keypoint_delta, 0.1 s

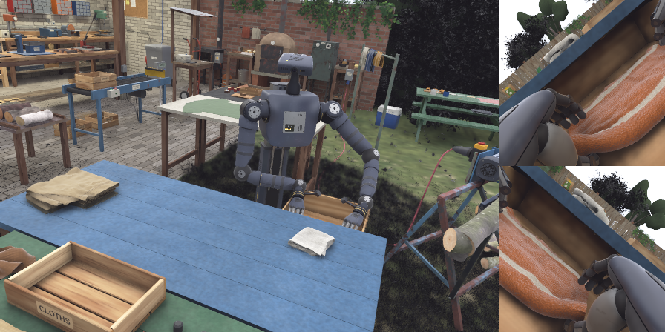R 322 933 1570, -7 88 -46, -14 -47 -87, 53, tips 15 13 124, 21 81 125, 4 80 125, -12 81 122, -27 83 110. L 528 934 1483, -28 89 -37, 53 46 71, 53, tips 15 -12 124, 21 -81 125, 4 -81 125, -12 -80 122, -28 -83 109. Base. Camera 1621, 3 38 93, 100 -9 0

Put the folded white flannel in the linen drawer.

R501499501498498497499503505t500500500i500500500m500500500r500500500l500500500 L500499501497497497502501503t500500500i500500500m500500500r500500500 B500500500
